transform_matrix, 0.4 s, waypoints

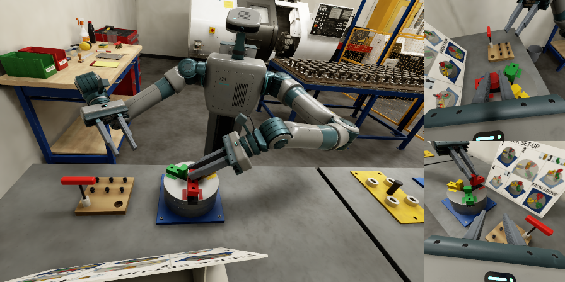R 657 -327 157, 54 65 -54, 77 -64 0, 46. L 703 -100 151, 18 -81 -56, -98 -22 0, 21. Base. Camera 1147 -49 567, -83 -2 -56, -10 99 12
right matrix: 0.349 0.767 0.539 0.657 0.413 -0.642 0.646 -0.327 0.841 -0.003 -0.541 0.157; gripper: 0.046
left matrix: 0.118 -0.976 0.180 0.703 -0.542 -0.216 -0.812 -0.100 0.832 -0.002 -0.555 0.151; gripper: 0.021
base: 0.000 0.000 0.000

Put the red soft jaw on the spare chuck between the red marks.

right matrix: 0.349 0.767 0.539 0.657 0.414 -0.642 0.645 -0.327 0.841 -0.002 -0.541 0.157
left matrix: 0.117 -0.977 0.181 0.702 -0.550 -0.215 -0.807 -0.100 0.827 -0.006 -0.562 0.133; gripper: 0.000
